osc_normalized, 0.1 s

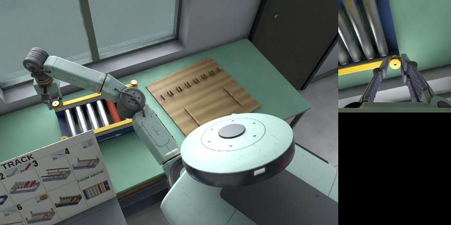R 877 42 103, 0 0 -100, 67 74 0, 31. Base. Camera 91 360 1083, 32 -49 -81, -79 -61 5

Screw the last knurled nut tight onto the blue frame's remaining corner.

[0.001, -0.003, -0.002, 0.000, 0.001, 0.341, 0.48, 0.000, 0.000, 0.000]
